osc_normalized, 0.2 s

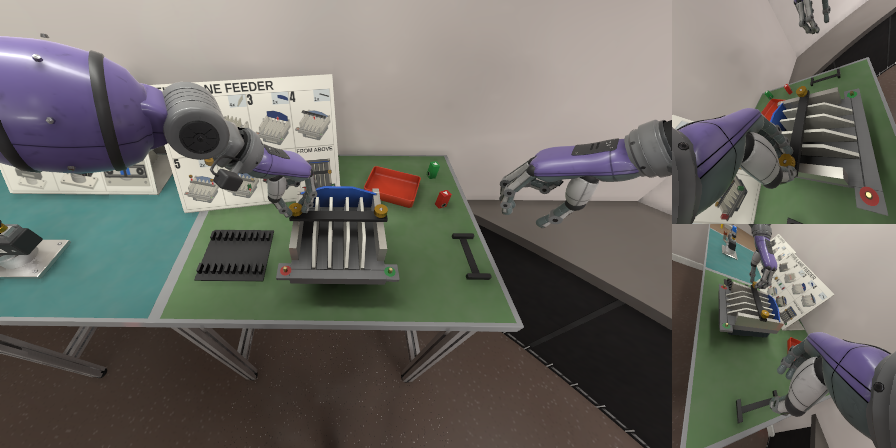R 441 -312 196, 0 0 -100, 66 75 0, 35, tips 15 21 125, 24 72 125, 6 72 125, -10 40 66. L 497 76 152, 0 1 -100, -56 83 1, 17, tips 16 -30 124, 24 -61 125, 6 -64 125, -10 -40 59. Base. Head 0 50. Camera 157 0 504, 64 0 -76, 0 -100 0

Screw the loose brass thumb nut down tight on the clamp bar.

[0.000, 0.000, 0.000, 0.000, 0.000, 0.000, 0.25, 0.000, 0.000, 0.000, 0.000, 0.000, 0.000, 0.000, 0.000, 0.000, 0.000, 0.000, 0.000, 0.000, 0.001, 0.001, 0.003, -0.001, -0.419, 0.95, 0.000, 0.000, 0.000, 0.000, 0.000, 0.000, 0.000, 0.000, 0.000, 0.000, 0.000, 0.000, 0.000, 0.000, 0.000, 0.000, 0.000]
